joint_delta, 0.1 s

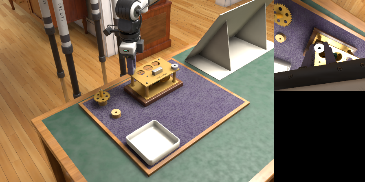R joints -41 94 89 111 86 90 66, 692 -119 112, 0 -1 -100, -69 72 0, 23. Torso joints 607. Base. Camera 1427 -560 697, -66 41 -63, 56 83 -4

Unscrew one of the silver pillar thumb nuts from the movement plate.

R501506503497493496207477
